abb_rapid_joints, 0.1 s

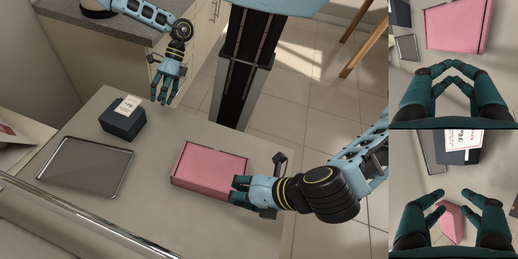R joints 46 58 -133 134 -32 -86 -59, 249 -208 133, 68 -2 -73, -73 4 -69, 29, tips 19 -23 131, 19 23 131, -19 23 131, -19 -23 131. L joints 38 35 -55 80 80 -72 -58, 470 108 152, -10 -51 -85, -10 86 -50, 0, tips 18 5 131, 19 -8 132, -19 -7 131, -19 6 131. Torso joints 842. Base. Camera 684 50 666, -56 -17 -81, -37 93 5
T_ROB_R: MoveAbsJ [46.3,57.6,-133.0,134.1,-32.0,-85.6,-58.8], vmax, fine, tool0;
T_ROB_R: g_MoveTo 29.5;
T_ROB_R: Set_thumb [18.5,-23.0,131.2];
T_ROB_R: Set_index [18.6,22.6,131.0];
T_ROB_R: Set_middle [-18.6,22.9,131.1];
T_ROB_R: Set_ring [-18.6,-22.7,131.3];
T_ROB_L: MoveAbsJ [38.4,34.8,-54.6,80.3,80.4,-72.1,-57.6], vmax, fine, tool0;
T_ROB_L: g_MoveTo 0.0;
T_ROB_L: Set_thumb [18.2,4.6,131.3];
T_ROB_L: Set_index [18.6,-7.7,131.5];
T_ROB_L: Set_middle [-18.6,-6.7,130.7];
T_ROB_L: Set_ring [-18.6,5.7,130.9];
Set_torso [841.7];
Set_base [0.0,0.0,0.0];

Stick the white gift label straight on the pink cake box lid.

T_ROB_R: MoveAbsJ [31.8,68.6,-130.4,125.1,-58.0,-84.2,-48.8], vmax, fine, tool0;
T_ROB_R: g_MoveTo 30.0;
T_ROB_R: Set_thumb [18.5,-22.6,131.3];
T_ROB_R: Set_index [18.6,23.0,131.1];
T_ROB_R: Set_middle [-18.6,23.2,131.1];
T_ROB_R: Set_ring [-18.6,-23.0,131.4];
T_ROB_L: MoveAbsJ [39.3,34.5,-56.4,81.3,78.2,-74.3,-53.4], vmax, fine, tool0;
T_ROB_L: g_MoveTo 0.3;
T_ROB_L: Set_thumb [18.2,1.7,129.3];
T_ROB_L: Set_index [18.6,-1.1,129.0];
T_ROB_L: Set_middle [-18.6,-1.5,128.5];
T_ROB_L: Set_ring [-18.6,0.5,128.6];
Set_base [0.2,0.0,0.0];
